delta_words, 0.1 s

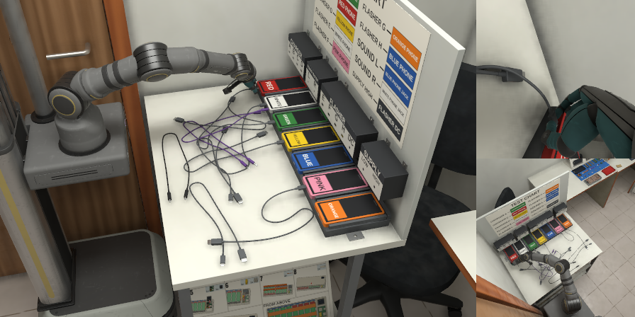R 48 932 1453, 47 87 12, -19 -4 98, 2, tips 16 29 90, 15 49 91, 5 38 53. Base. Camera 1760, -1 65 76, 100 1 0

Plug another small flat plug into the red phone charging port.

R right 4 near 3 tipaway 3 tipleft 1 close 2t500514492i504484488m500500500 B500500500
